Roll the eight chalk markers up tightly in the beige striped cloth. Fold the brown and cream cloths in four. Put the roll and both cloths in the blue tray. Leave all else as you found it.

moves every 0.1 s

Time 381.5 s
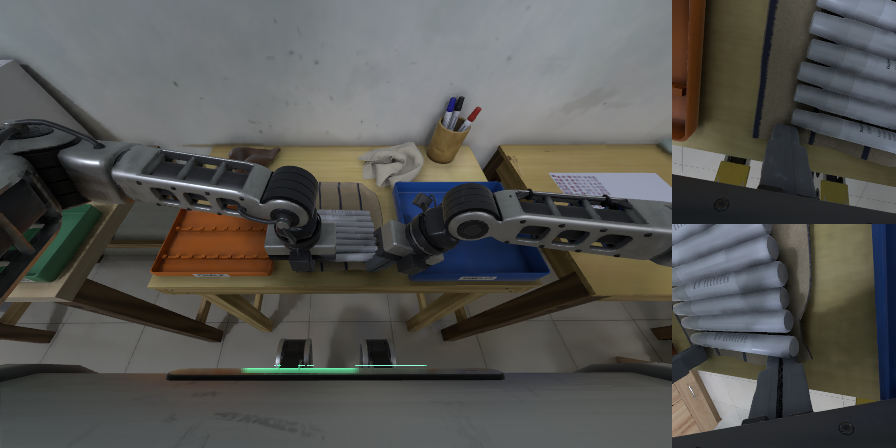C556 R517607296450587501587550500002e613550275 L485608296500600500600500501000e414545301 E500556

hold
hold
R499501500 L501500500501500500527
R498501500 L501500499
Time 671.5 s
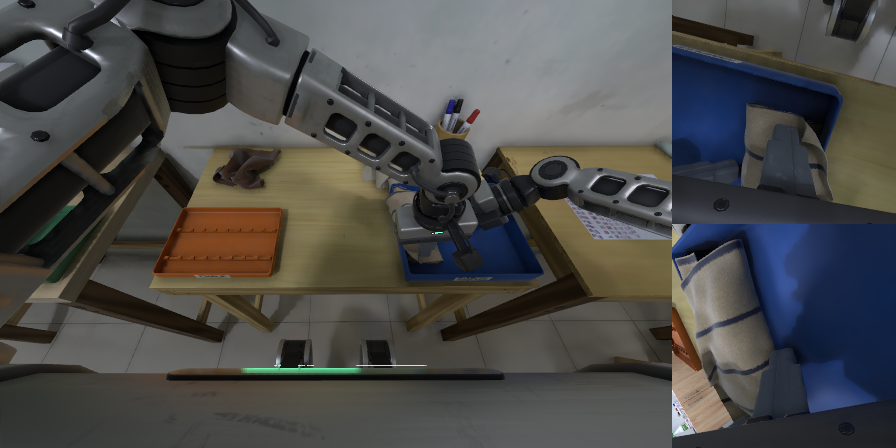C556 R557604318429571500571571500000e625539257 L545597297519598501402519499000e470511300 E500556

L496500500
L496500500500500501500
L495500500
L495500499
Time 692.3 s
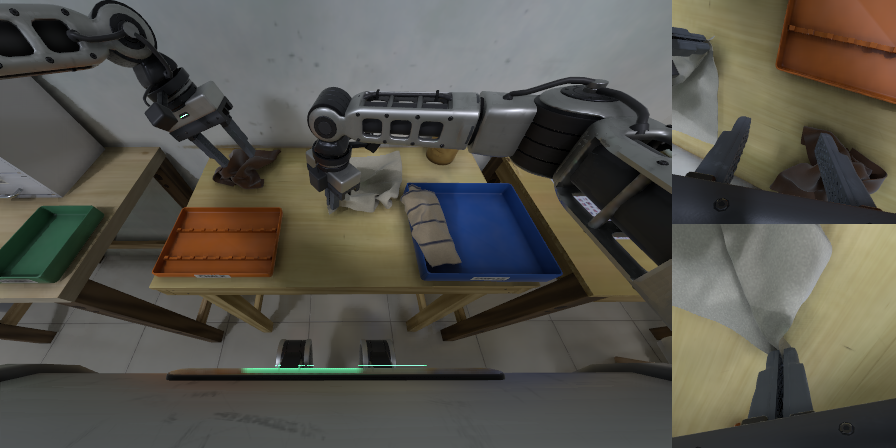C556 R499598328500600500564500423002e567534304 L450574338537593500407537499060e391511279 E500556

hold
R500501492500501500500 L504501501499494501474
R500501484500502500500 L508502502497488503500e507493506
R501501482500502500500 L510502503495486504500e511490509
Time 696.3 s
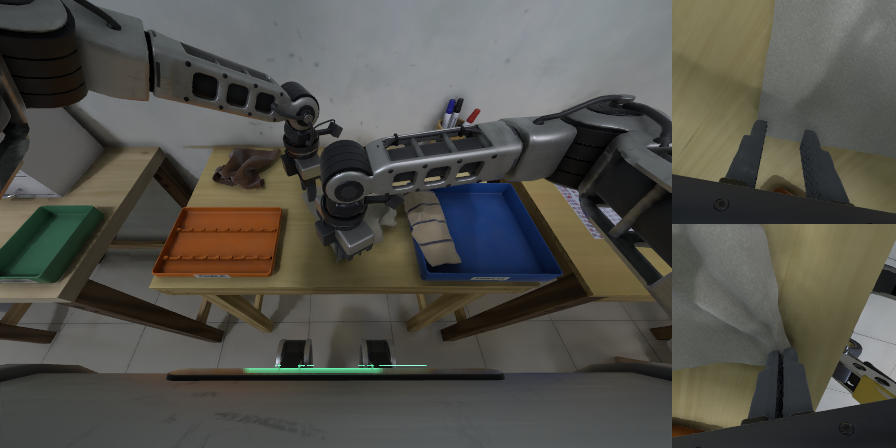C556 R504600298500600499551500414002e576537302 L483603340499600499546500411032e433513303 E500556

L501508500
L500507500500500500500
L500505500
L500505500
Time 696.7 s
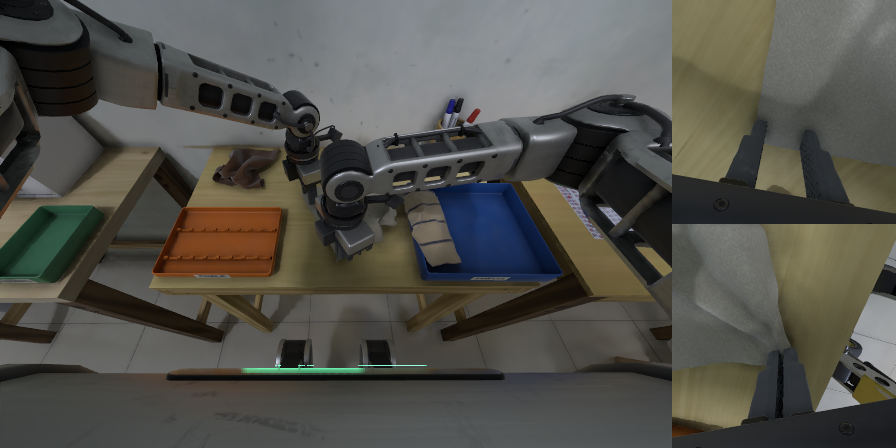C556 R504600298500600500550500414002e576537302 L484606340500600500546500411032e434514303 E500556

L500504500
hold
L500502500
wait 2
L499502500500500500497
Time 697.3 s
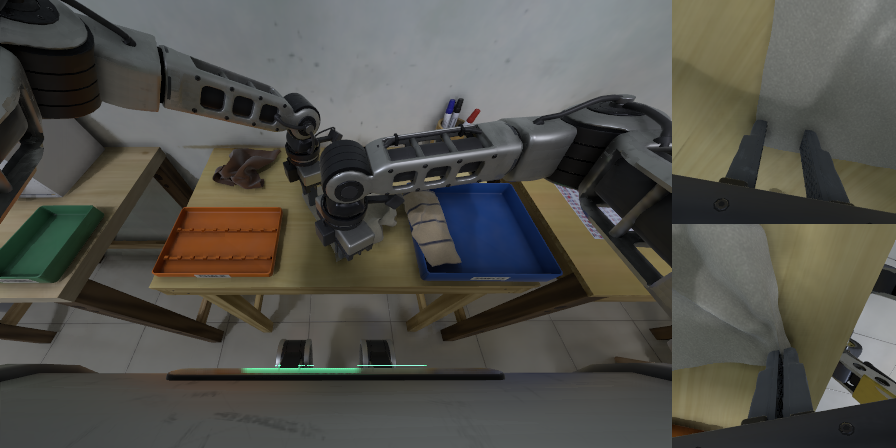C556 R504600298500600500550500414002e576537302 L484606340500600500546500411031e434515303 E500556

hold
L500502500500500500497
hold
L500502500500500500497
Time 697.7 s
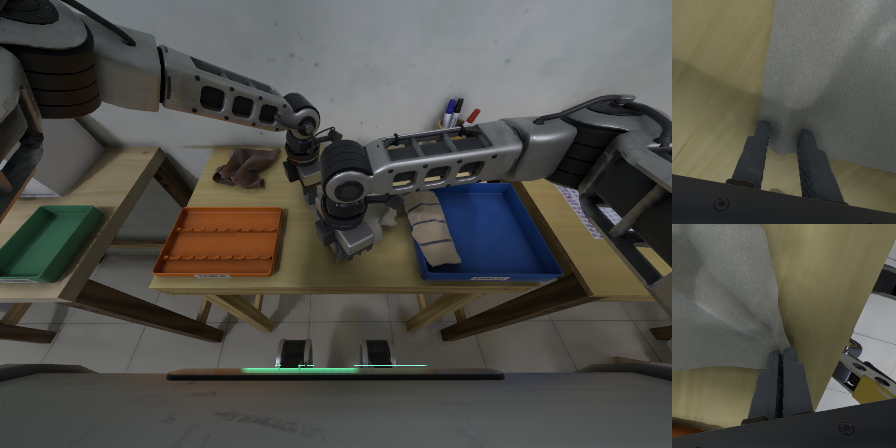C556 R504600298500600500550500414002e576537302 L484606340500600500546500411023e434515303 E500556

hold
L500502500500500500497
hold
L499502500500500500497
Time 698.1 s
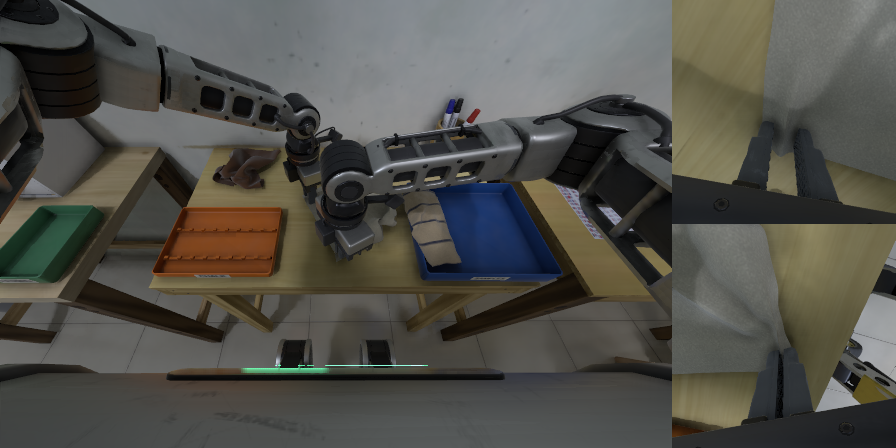C556 R504600298500600500550500414002e576537302 L484606340500600500546500411018e434515303 E500556

hold
L499502500500500500497
hold
L500502500500500500497
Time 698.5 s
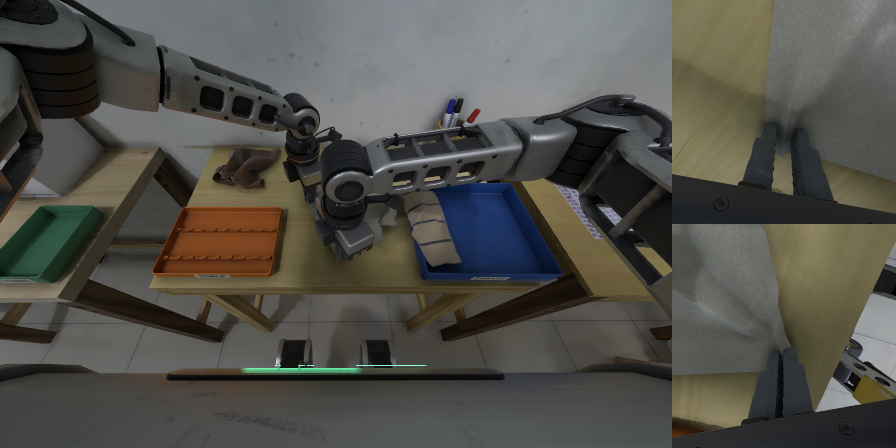C556 R504600298500600500550500414002e576537302 L484606340500600500546500411015e434515303 E500556

hold
L499502500500500500497
hold
L499502500500500500497
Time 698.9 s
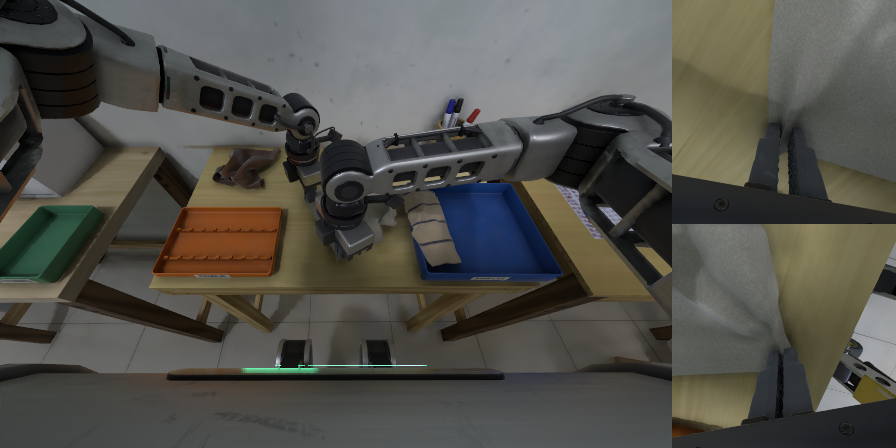C556 R504600298500600500550500414002e576537302 L484606340500600500546500411004e434515303 E500556

hold
R501500499500500500500 L499502500500500501497
hold
L499502501
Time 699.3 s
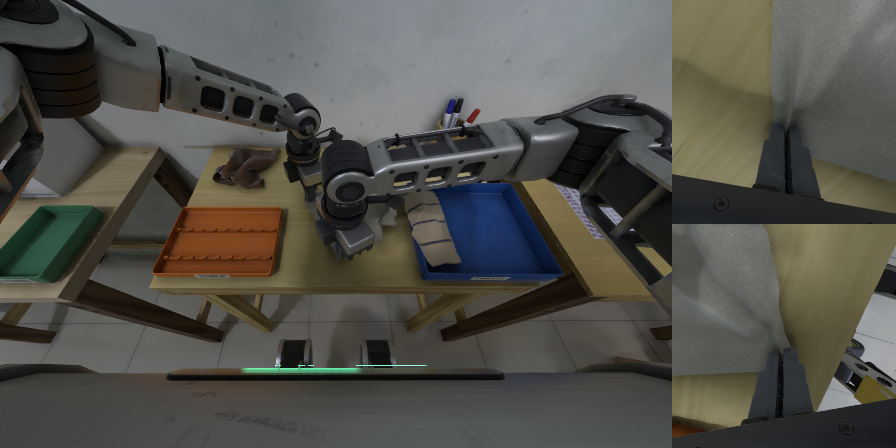C556 R504600298500600501550501414002e576537302 L484606340499600500546500411003e434515303 E500556

hold
hold
L499502501500500500508
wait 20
L499502501501500500490
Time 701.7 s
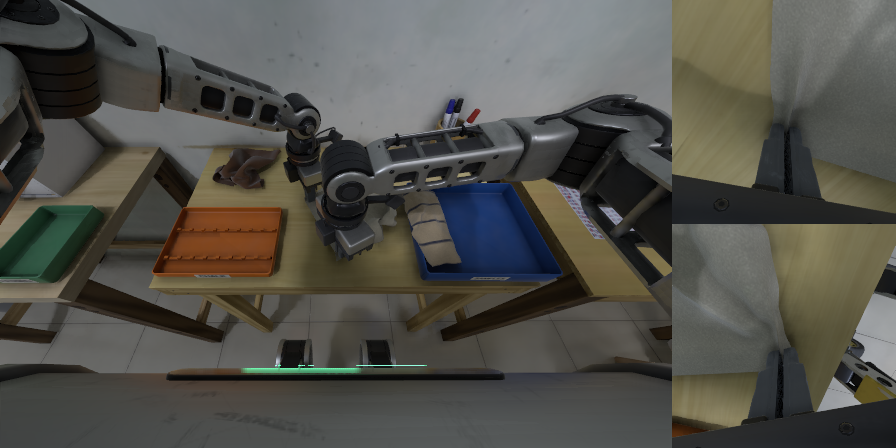C556 R504600298500600501550501414002e576537302 L484606340500600500546500411003e434515303 E500556

hold
hold
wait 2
R500500499499501500500 L499497501
R500499500499502499500 L499491500
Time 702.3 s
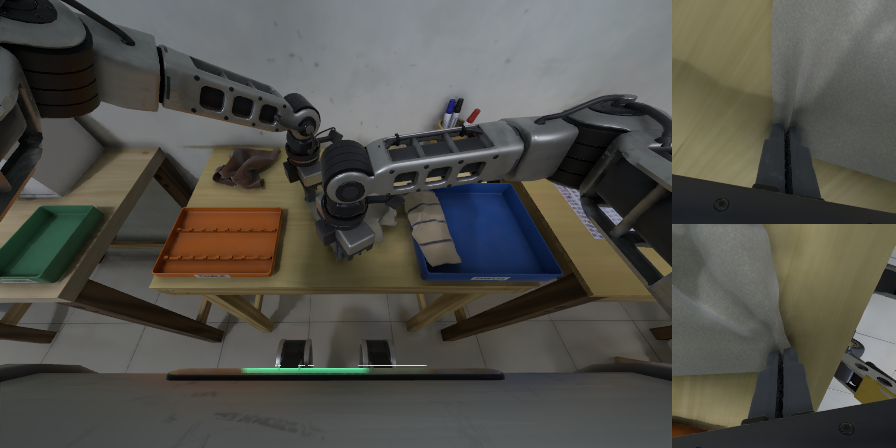C556 R504600298500600501550501414002e576537302 L484606340500600500546500411003e434515303 E500556

R501497501500503499500 L500486501500500500500
R501496501500503500500 L501485501
R501495502 L501485500
R502494503500501500500 L500483499500499500500
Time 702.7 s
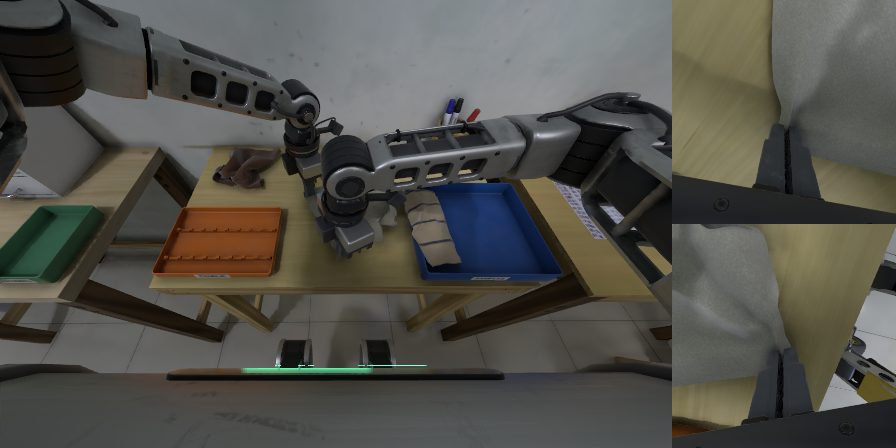C556 R504598299500600500547500412002e576536302 L484600340500600500546500411003e433511303 E500556

R503492505500497500500 L500481499500495500500
R505489506500492500500 L500481500500491500500
R508484507500490500500 L499480501500490500500
R510480509500490500500 L498479500499489500500
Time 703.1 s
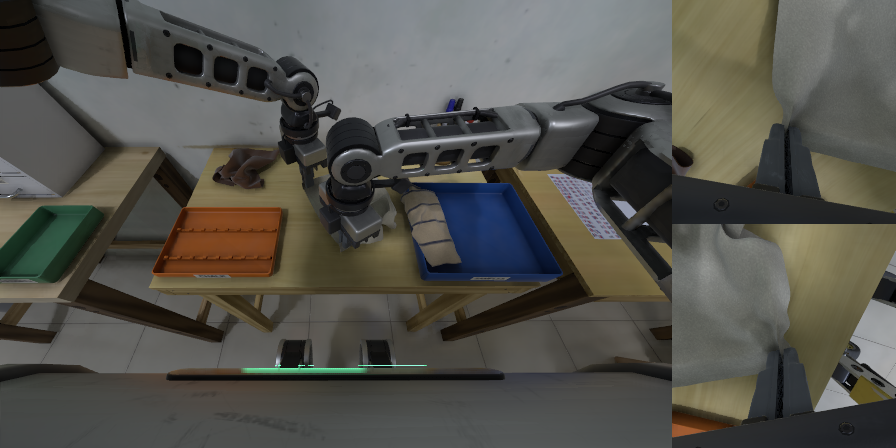C556 R506594301500600500553500415002e579533302 L484593340500600500553500415003e431506301 E500556

R512477510500489500500 L499477500499489500500
R514474512500489500500 L499476501500489500500
R516472512500489499500 L499475501500489500500
R516472513500490499500 L499475500500489500500e500483495
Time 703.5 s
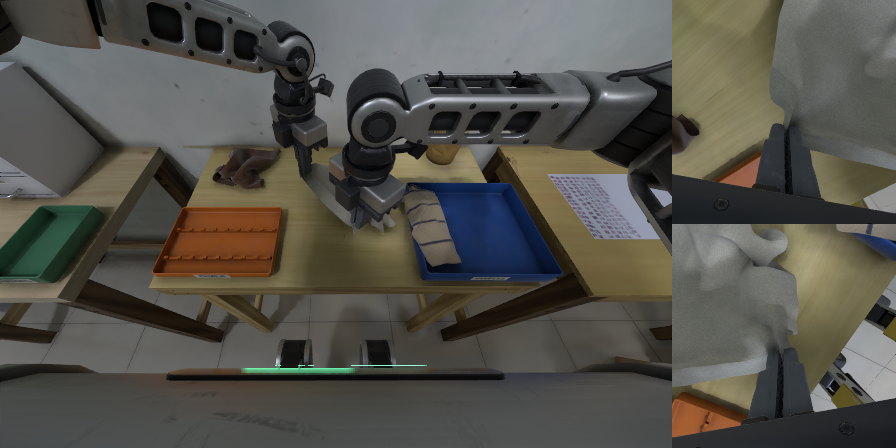C556 R512582306500600500567500426002e584527301 L483581340500600500568500427003e430500300 E500556

R514473514500490500500 L499475500500490500500
R514473514500489500500 L499476500500489501500
R514474514500487500500 L499476499500487501500
R514475515500485500500 L501475498500485500500
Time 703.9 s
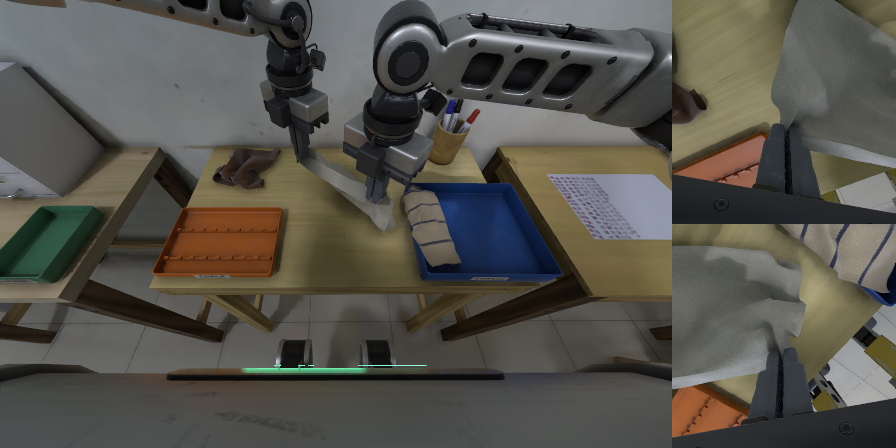C556 R518571312500600500579500439002e589521299 L483571340499600500580501439003e430494297 E500556

R514475517500484500500 L501474496500484500500
R514475519500483499500 L500475495499484500500
R513474519500483499500 L500474494500484500500
R512474519500484500500e501486498 L500474493500483500500
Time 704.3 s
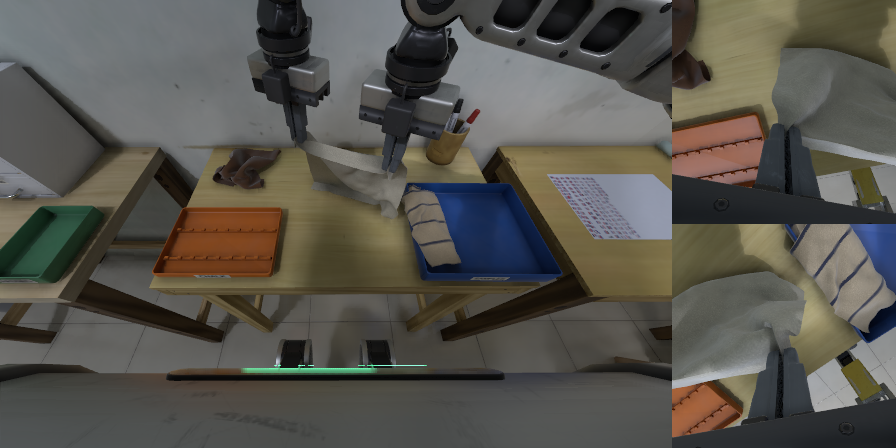C556 R524560320500600500592500460002e592517297 L483560338500600500592500460003e429488294 E500556

R509473517500484500500e501486498 L500473493500483500500
R507473515500484500500e496485500 L500473494500484500500
R503473513500486500500e495479499 L500473494500487500500
R502473512500489500500e494476498 L500473494499490500500
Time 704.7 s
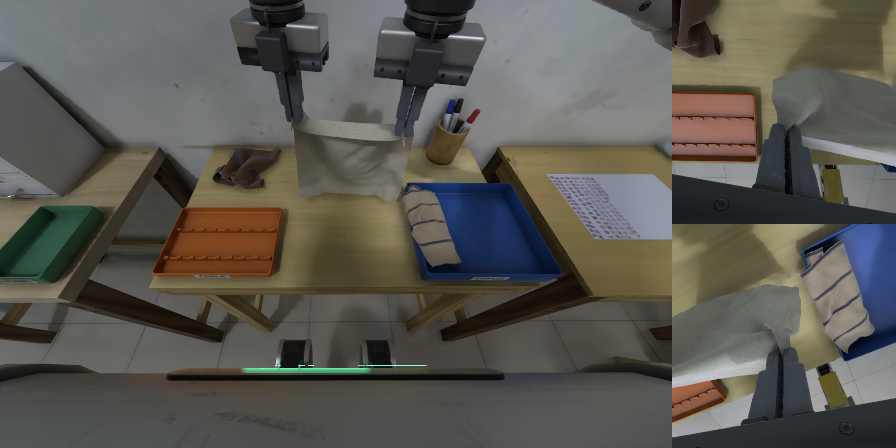C556 R527548327500600500598500481002e591509297 L483548335500600500598500482003e429481290 E500556

R501472510501490500500e493474497 L499471495499491500500
R501471509500490500500e493477497 L499471495500490500500
R500470508500491500500e492475496 L499471494500490500500
R500473507500492500500e492476495 L499473495500492500500
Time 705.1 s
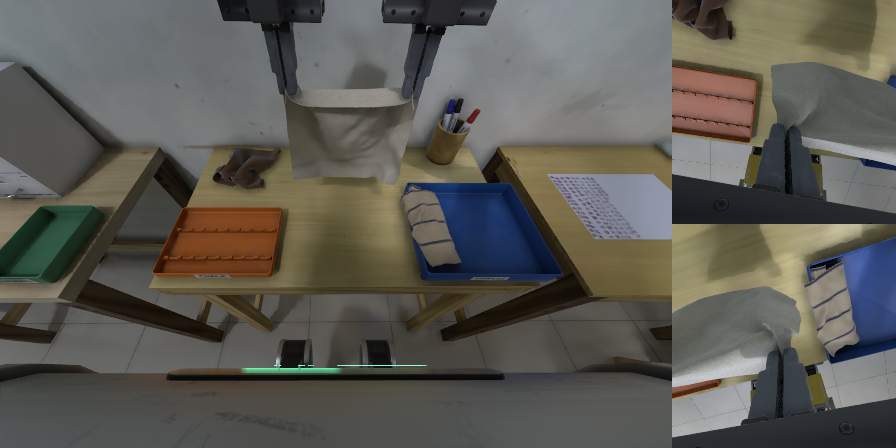C556 R528537330500600500600500494002e588499295 L483537333500600500600500495003e429476286 E500556

R500483504501495500500e494487498 L500483497500495500500
L500494499
R500500501500499500500
hold
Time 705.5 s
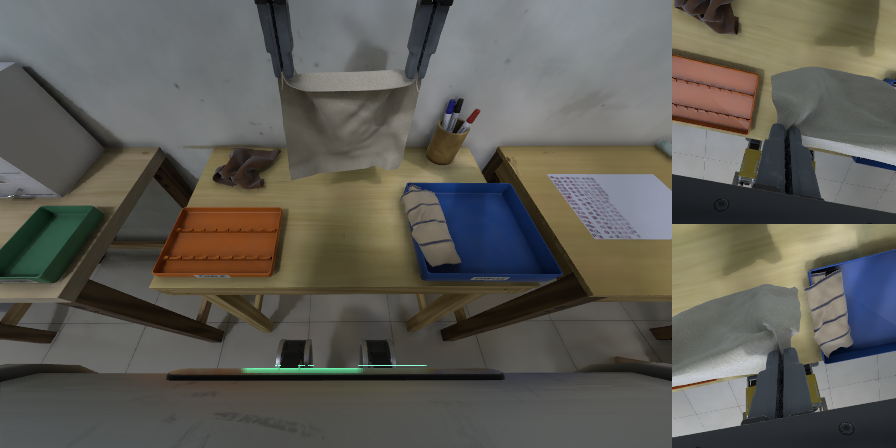C556 R528531332500600500600500500002e586496294 L483531332500600500600500501003e429474284 E500556

R500500500
hold
hold
hold
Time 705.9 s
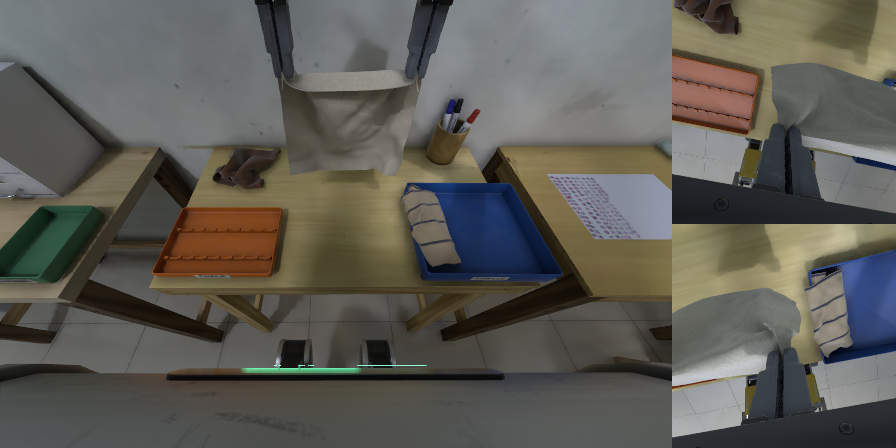C556 R528531332500600500600500501002e586496294 L483531332500600500600500501003e429474284 E500556

hold
hold
hold
hold
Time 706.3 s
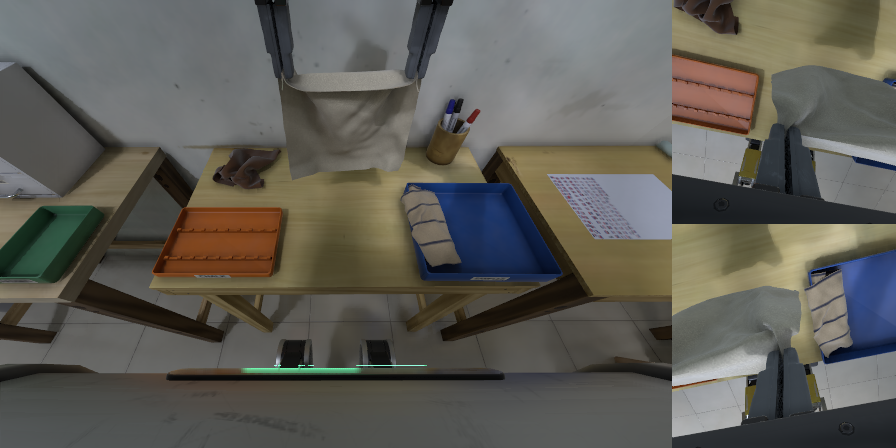C556 R528531332500600500600500501002e586496294 L483531332500600500600500501003e429474284 E500556

hold
hold
hold
hold
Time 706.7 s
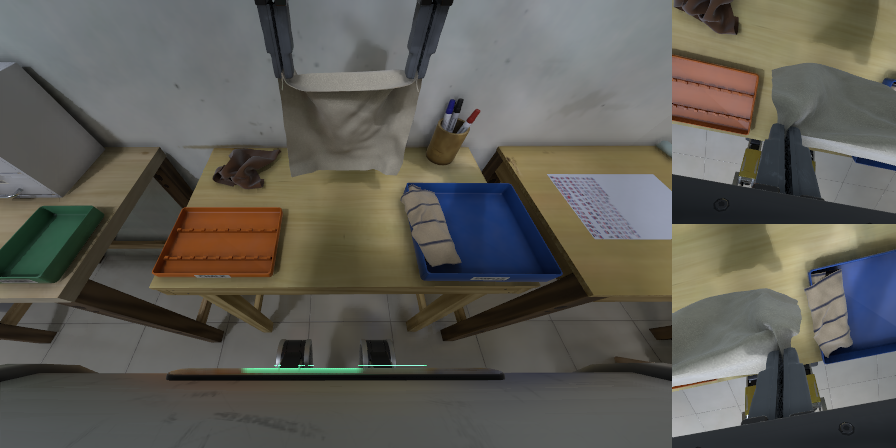C556 R528531332500600500600500501002e586496294 L483531332500600500600500501003e429474284 E500556

hold
hold
hold
hold
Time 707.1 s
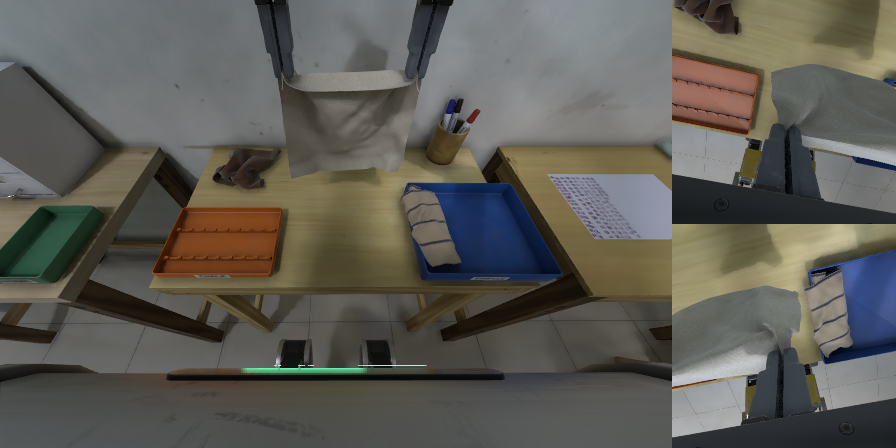C556 R528531332500600500600500500002e586496294 L483531332500600500600500501003e429474284 E500556

hold
hold
hold
hold
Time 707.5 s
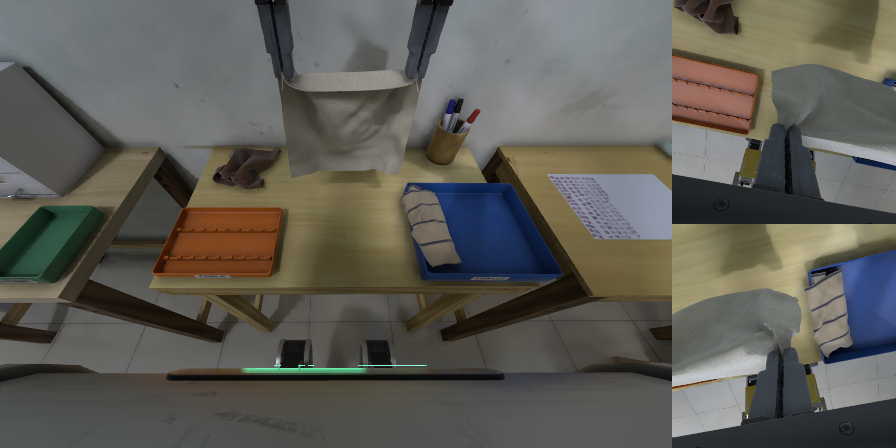C556 R528531332500600500600500501002e586496294 L483531332500600500600500501003e429474284 E500556

hold
hold
hold
hold
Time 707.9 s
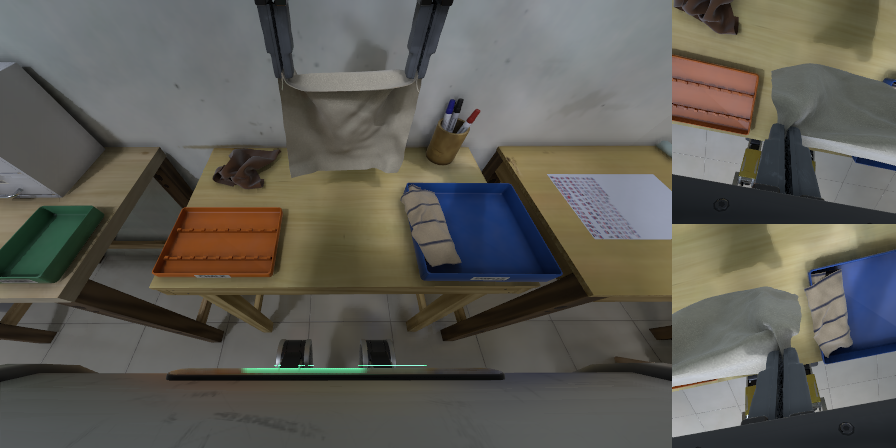C556 R528531332500600500600500501002e586496294 L483531332500600500600500501003e429474284 E500556

hold
hold
R494501492500507500500 L496501505500507500500
R488503484500515500500 L491503510500514500500
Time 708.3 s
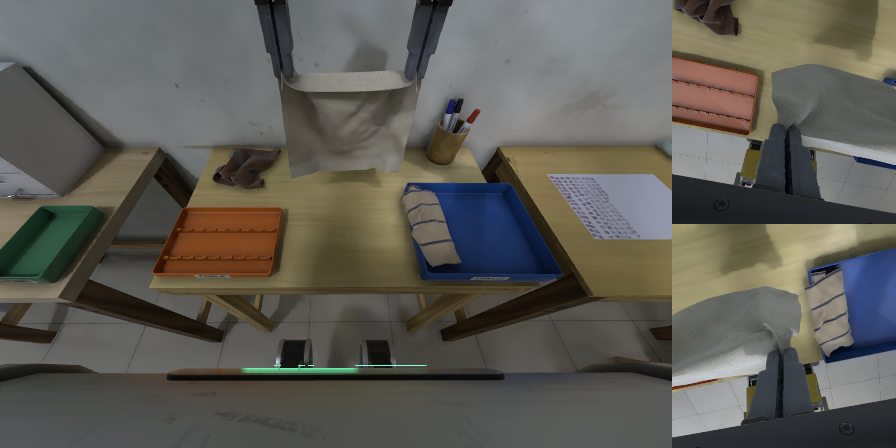C556 R527531331500600500600500497002e586496294 L482531333500600500600500497003e429475285 E500556

R484504481500518500500 L489504512500517500500
R484504482500517500500 L490504511500518500500
R484504482500517500500 L491504511500518500500
R483505482499518500500 L491505510500517500500
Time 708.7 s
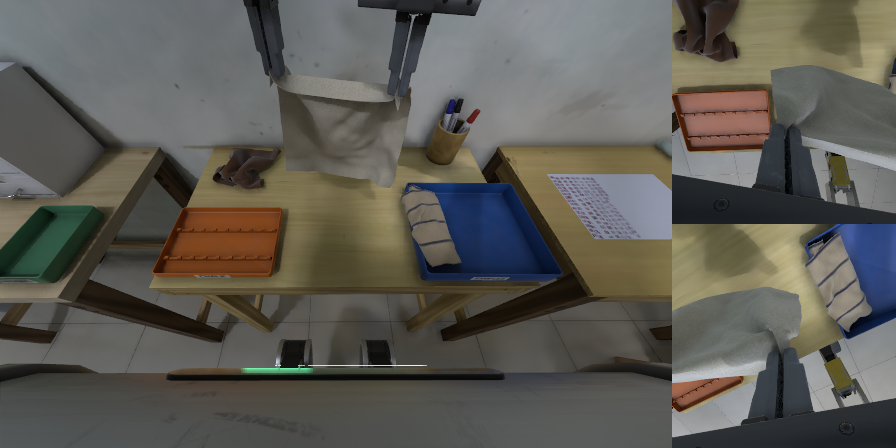C556 R521533324500600501597500474002e585494294 L479533337500600499597500474003e427479287 E500556

R482505484499518500500 L492505509501517500500
R481505485500517500500e490492500 L493505508501518500500e498504502
R481505485500517500500 L494505508500518500500
R481505485500518500500 L494505506500517500500
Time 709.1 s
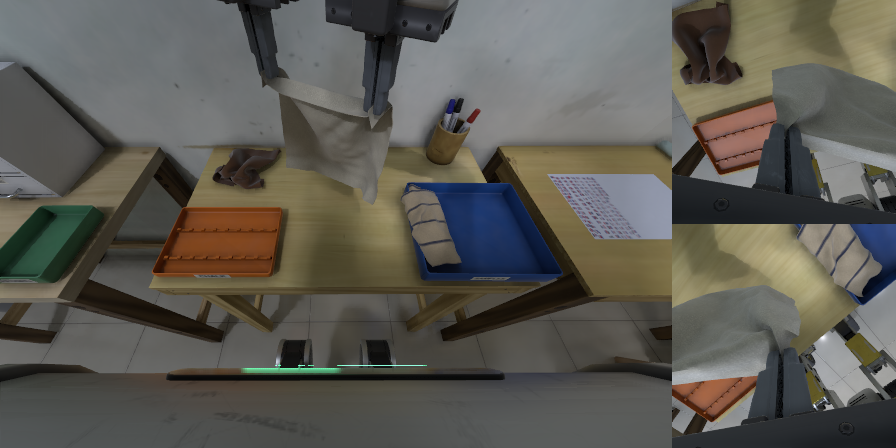C556 R512535316501600500585500447002e580491295 L475535341500600500585500447003e426481289 E500556

R480505487500518501500 L495506505500517500500
R479506487500518501500 L496506504500518500500
R477506488500518500500 L497506503500518500500
R475506488500517500500 L498506502500517500500
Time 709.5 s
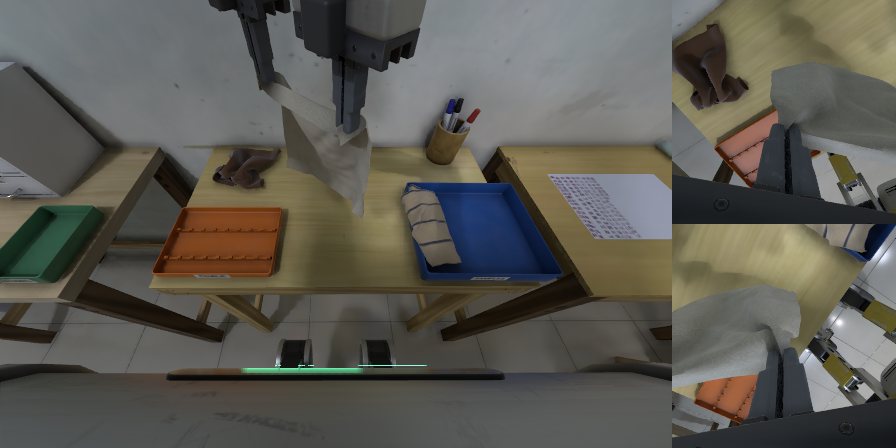C556 R505537311500600500570500429002e574489296 L473537343500600500571500429003e424484290 E500556

R471506488500517500500 L498506502500517500500
R469506488500518500500 L499506502500518500500
R466506489500518500500e469492500 L499507502500518500500
R466507489500517501500e469493498 L498507502500517500500
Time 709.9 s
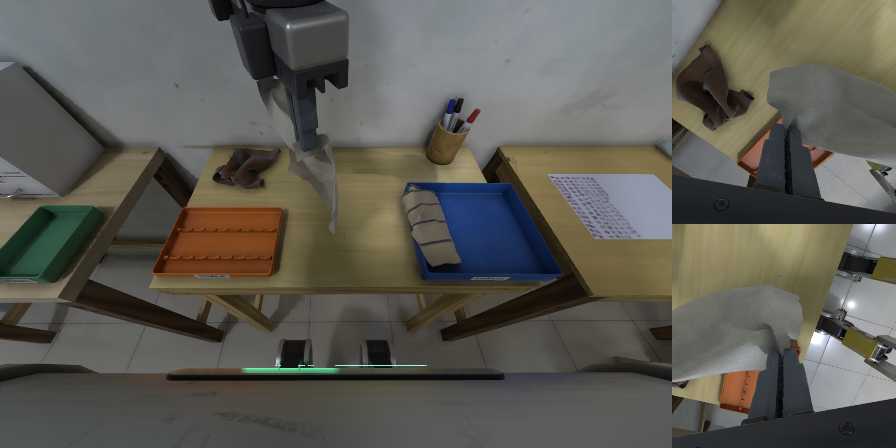C556 R490540305501600500547500412002e561486296 L472541344500600500547500412003e423487292 E500556

R467508489500517501500 L499507501501517500500
R469508491500518500500 L499508501500517500500
R472508492500518500500 L499508501500517500500
R477509493500517500500e477495495 L499509501500518500500
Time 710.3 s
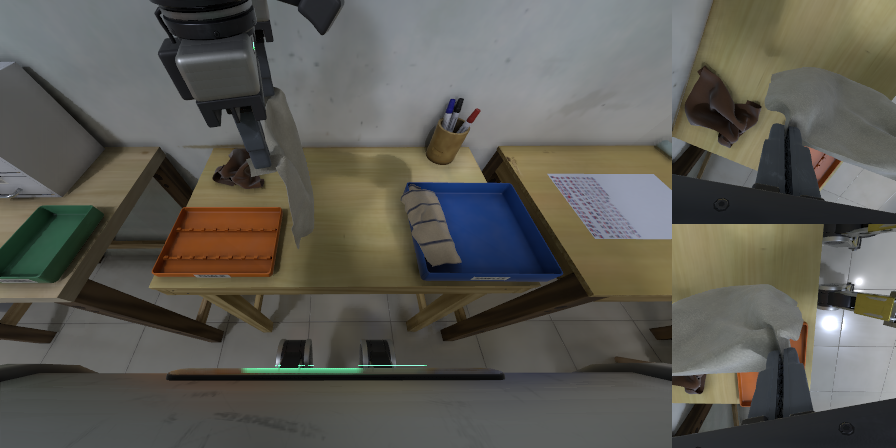C556 R475547305501600500521499402002e546489299 L470547349500600500522500402003e420493298 E500556

R484509494500517500500e480478483 L500510500500518500500
R490510497501516501500e481465472 L501510500500516500500
R499511500501510501500e490475478 L504511500500510500500
R507513500e501491492 L508513500
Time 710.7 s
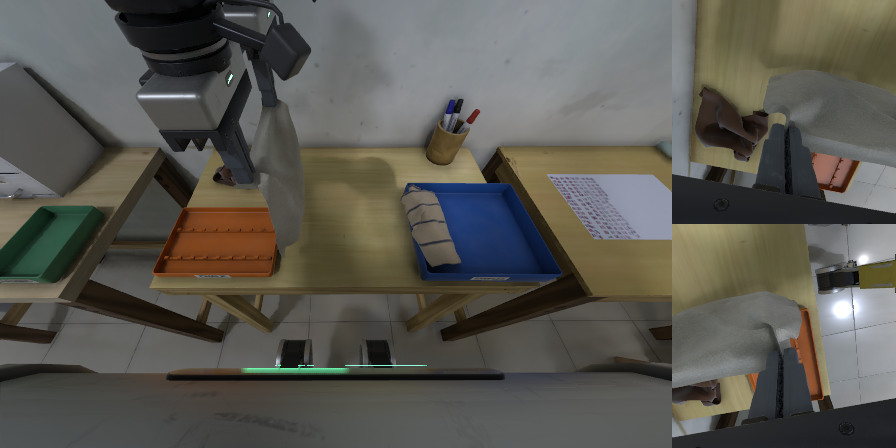C556 R472549299500600500501500400002e541475287 L472548344500600500501500400003e422492294 E500556

R515515500e509497500 L514516501
R519516500500501500500e513497501 L519517500
R522516500e514497501 L522516499
R522515500500500500500e515498501 L522515500
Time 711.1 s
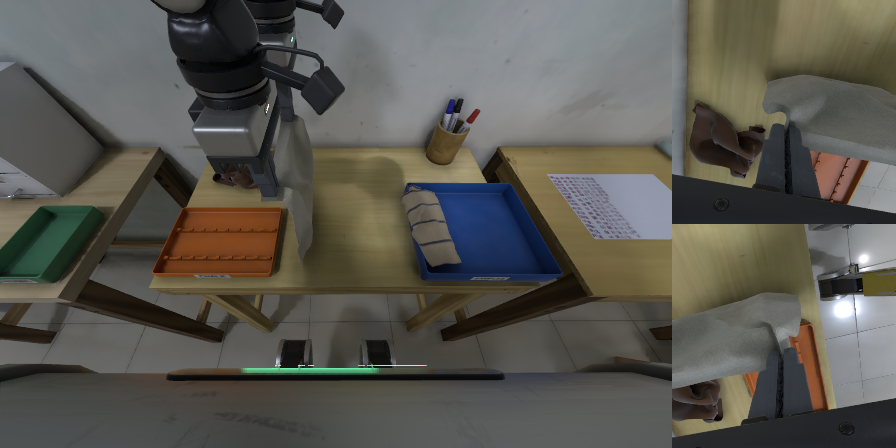C556 R480555299500600500500500400002e546474287 L480555344499600500501500400003e427494297 E500556

R520512500e514498501 L520513500
R519511500e513498500 L519511500
R518509500 L518509500
R519509500 L519509500
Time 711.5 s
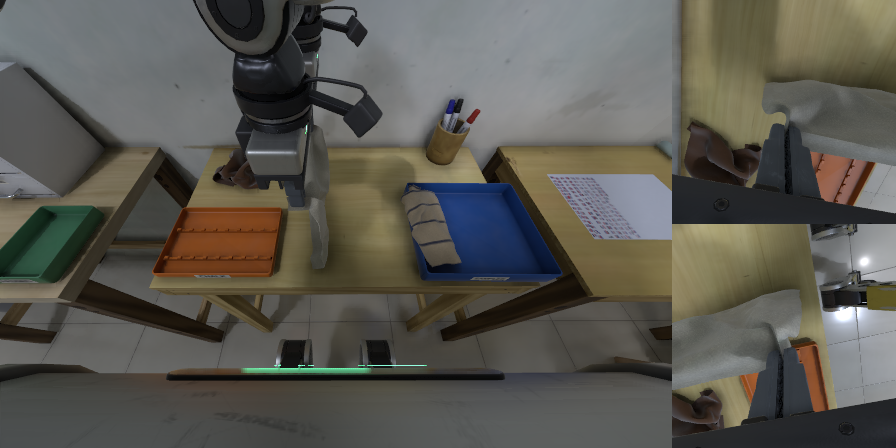C556 R487560299500600500500500400002e552473287 L487560345499600500501500400003e433497299 E500556

R519508500 L519509500
R519509499 L519508500
R519509499 L519509500
R520509500 L519509500
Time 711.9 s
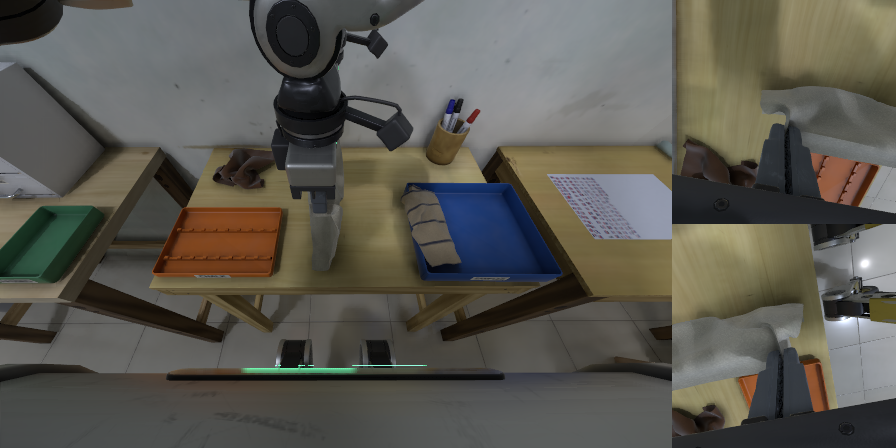C556 R496564299500600500500500400002e558473288 L496564345499600500501500400003e440499301 E500556

R520510500 L519510500
R519511500 L520511499
R519512500 L520512500
R520512500e511500498 L520512500
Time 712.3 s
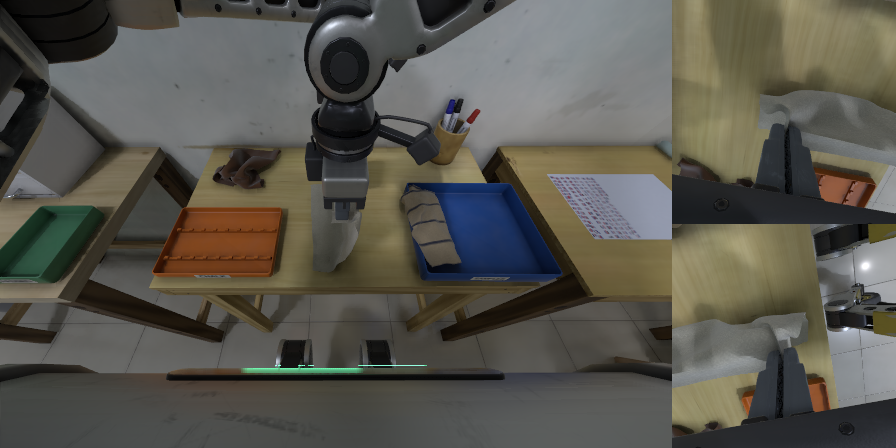C556 R505569299500600500500500400002e564474288 L505569345499600500501500400003e448503302 E500556

R520512500 L520513500e520506500
R520512500 L520513500
R521514500 L520513500
R521514500 L520514500
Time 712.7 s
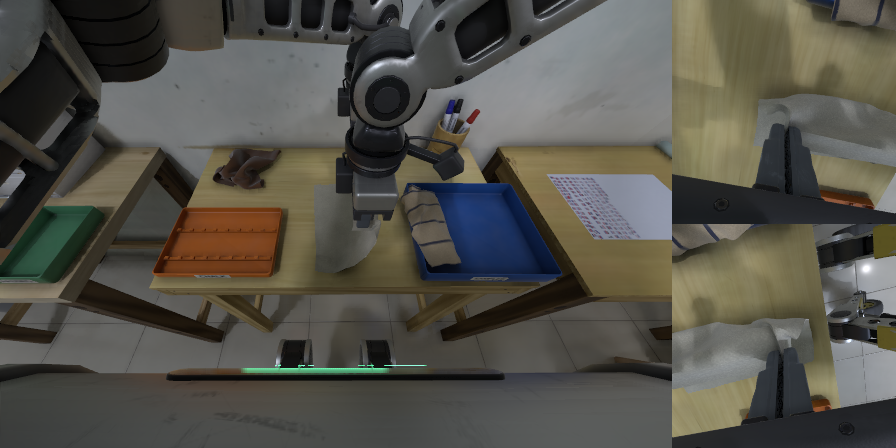C556 R513574299500600500500500400002e569475288 L513575345499600500501500400003e457507302 E500556

R520514500 L521514500
R520514500 L521515499
R521515499 L521515500
R520514499 L519514500
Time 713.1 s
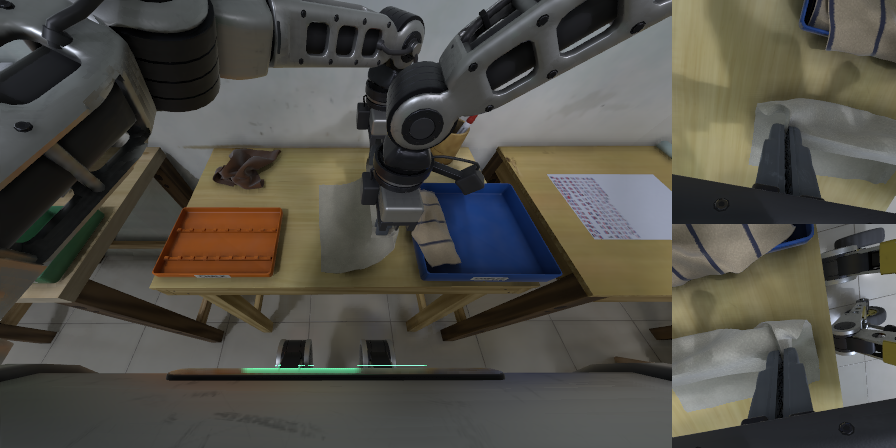C556 R522581299500600500500500400002e574477288 L522581345499600500501500400003e467513301 E500556

R513509499 L512509500
R504503500 L504503500
hold
hold
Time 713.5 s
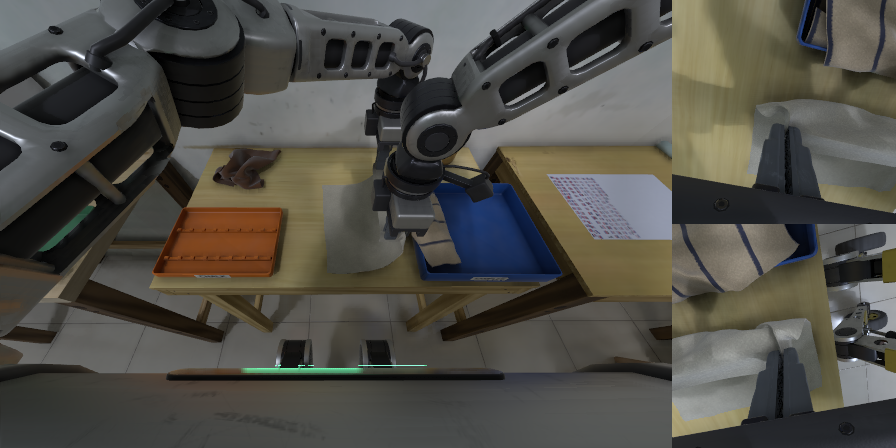C556 R525583299500600500500500400002e576478288 L525583345499600500501500400003e470515300 E500556

hold
hold
L500500500
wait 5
R498508500e487498502 L497508500
R495516500500499500500e473496504 L493516500500499500500
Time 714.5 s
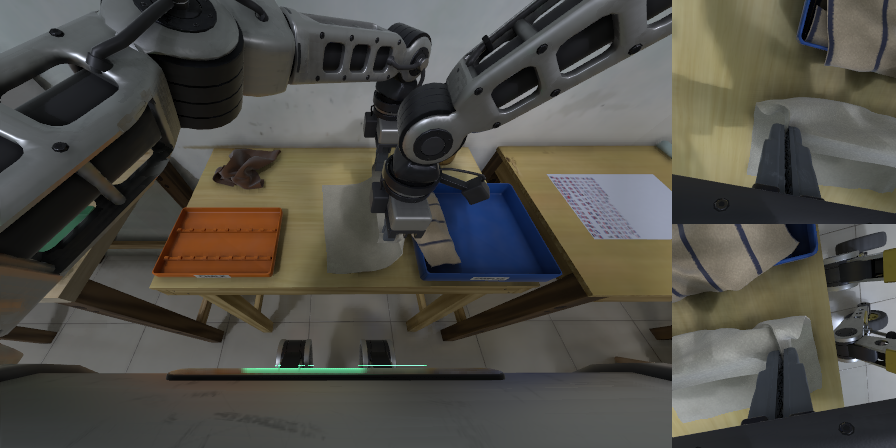C556 R525585299500600500501500400002e574477288 L525585344499600500501500400003e470516301 E500556

R492518500e467496504 L490519501
R491516499500499500500e468498503 L488516501
R489513498500499500500e470500503 L487513500500499500500
R486511498e472501502 L484511500
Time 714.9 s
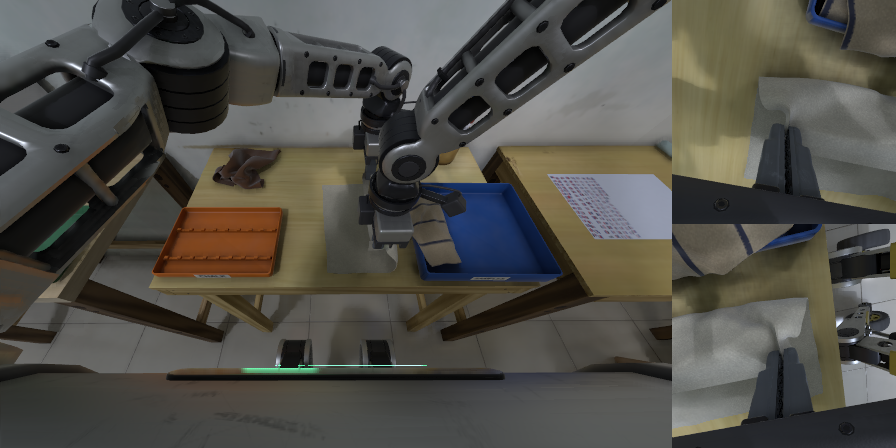C556 R521591299500600500502500400002e561476290 L520591345499600500503500400003e465518302 E500556

R484510499500499500500e473502502 L482509499500499500500
R483509499e475503501 L481508499500499500500
R482508498500499500500e477504501 L481507500500499500500
R482507498e478504501 L481508500500499500500
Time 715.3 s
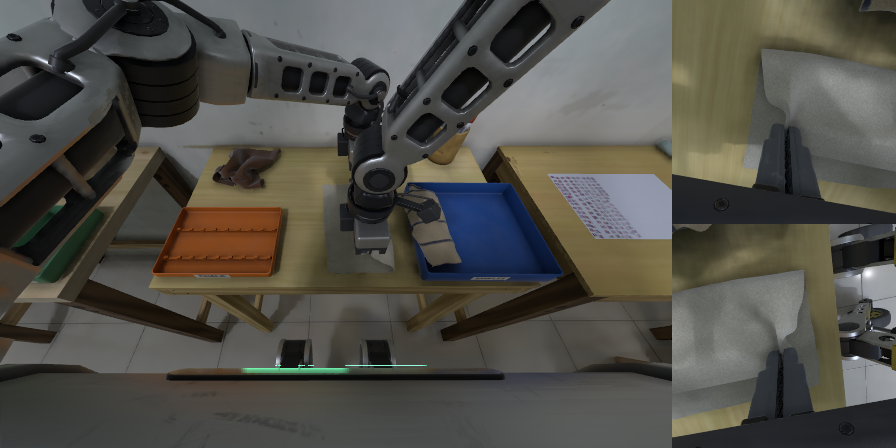C556 R512598302500600500503500400002e548481294 L511598348500600500503500400003e456521308 E500556

R483508498500499501500e479505501 L481508499500499500500
R484509498e481506501 L482509499500499500500
R484509499500499500500e482507500 L483509500
R485508499e483507500 L483508500
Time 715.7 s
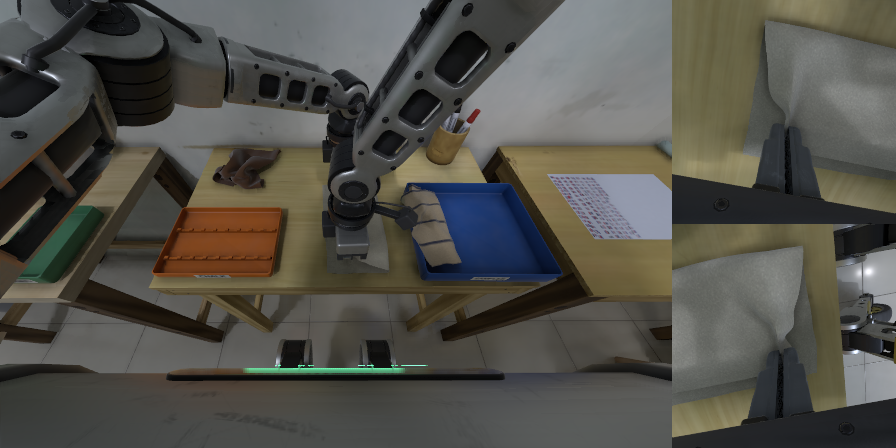C556 R506599298500600500505500400002e541480291 L504599344500600500506500400003e450517304 E500556

R486507499e485507500 L485507500500499500500
R488507499e487506500 L487507500
R490507499e489506501 L489507500
R492506499500499500500e491506501 L491506501
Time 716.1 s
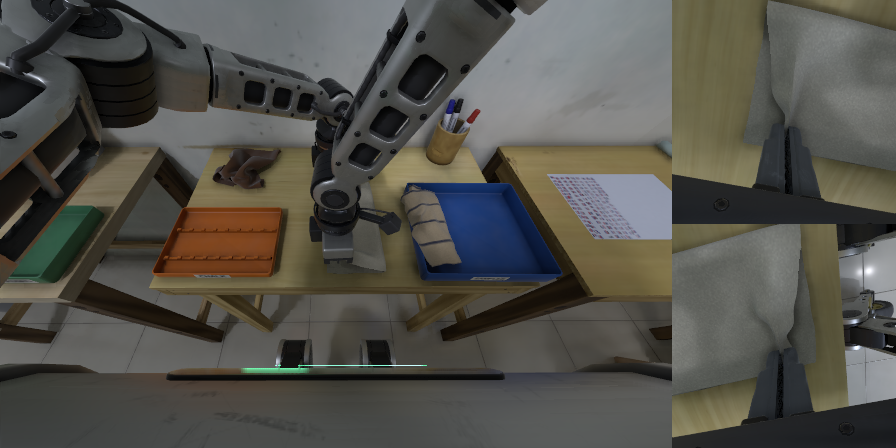C556 R501602297500600500505500400002e535483291 L498602343500600500507500400003e446518305 E500556

R493506500e493505500 L493506501
R495506499e494505500 L495506501
R497503499e497503501
Re500500501
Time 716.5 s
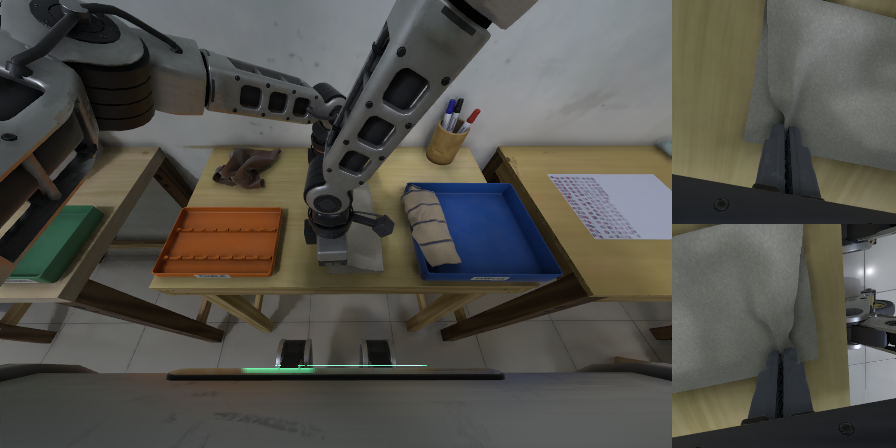C556 R499604297500600501506501400002e532485291 L497604344500600499506499400003e444519305 E500556

hold
hold
R501502500 L498502501501499500500
R501504500499498500500 L497504501501498500500
R501505499 L497505501500498500500
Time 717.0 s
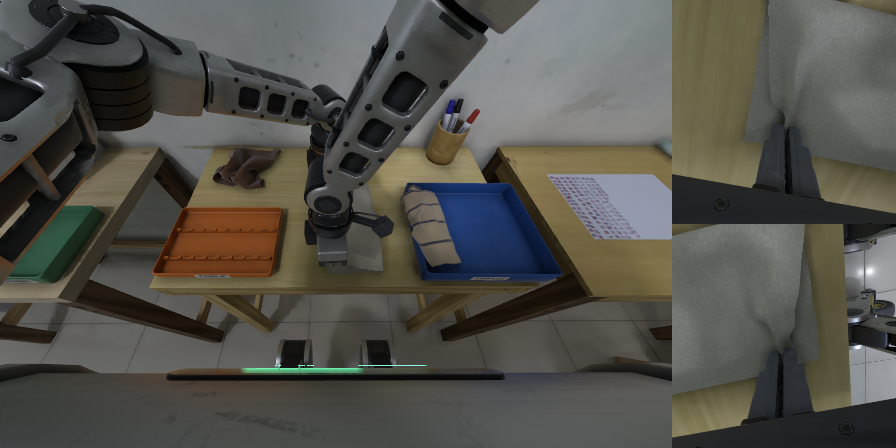C556 R499604297500600500507500400002e532486291 L496604344500600500507500400003e444519305 E500556

R501504499500498500500 L497505501500498500500
R501503499 L498503501
hold
L500501501
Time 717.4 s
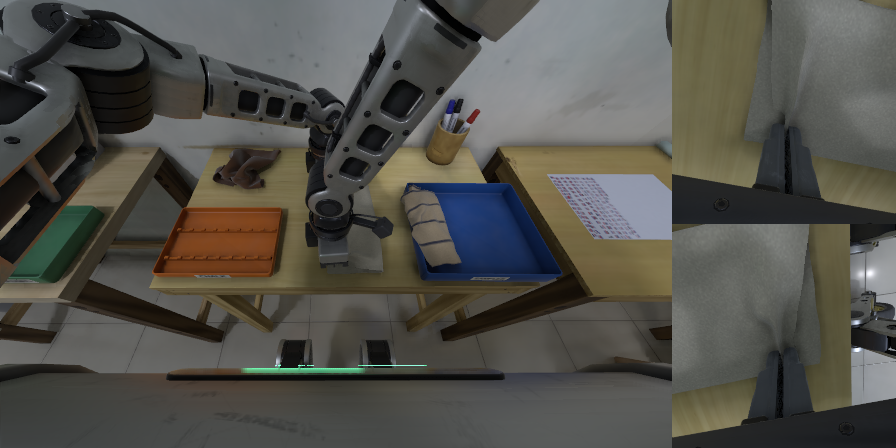C556 R499606298500600501509501400002e531487291 L495606344500600500509500400003e443520305 E500556

R501500499
R501500499499500500528 L500501501500499500528
R501500498 L500501503
R501500496 L500500504
R501499497 L500500502
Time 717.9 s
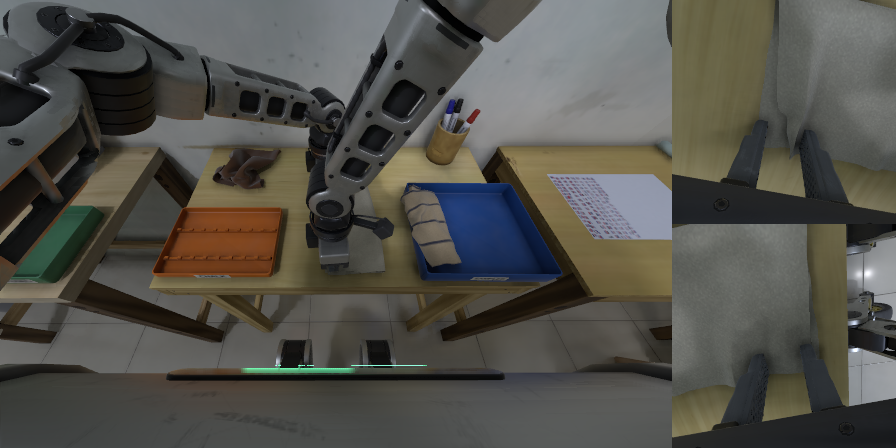C556 R499606296500600500509500400030e532486291 L495606345500600500510500401031e444520305 E500556

R501499497 L500499502
R500497498 L500497503
R500494498 L500494503
R500490498 L500490502
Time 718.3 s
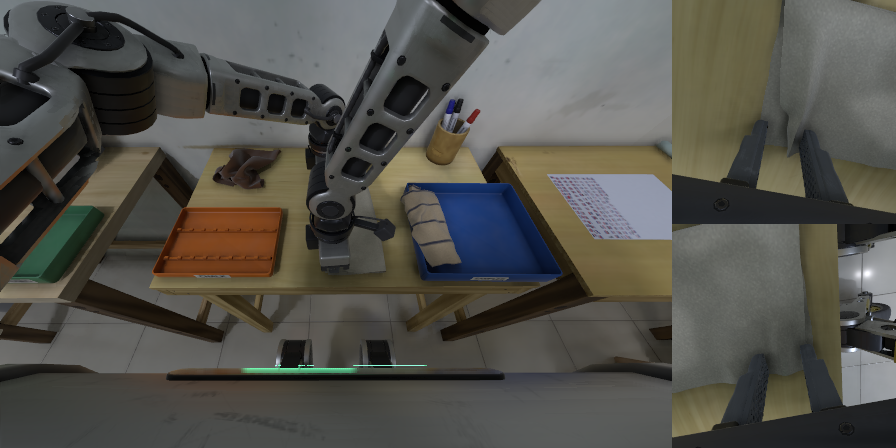C556 R500605295500600500509500400030e532485291 L495605346500600500510500401031e444520305 E500556

R500488498 L500488501
R500491499 L500491500
hold
hold
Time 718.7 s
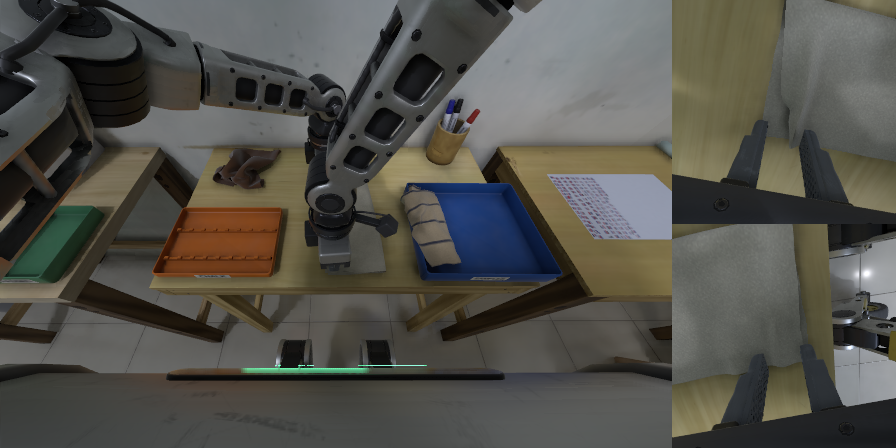C556 R500601295500600500509500400030e534483290 L495601346500600500510500401031e443518305 E500556

hold
R509493501500492500505 L496493498500502499505
R517486502500484500500 L492486495501504497500
R520483502500480500496e527487499 L491483494501504496500
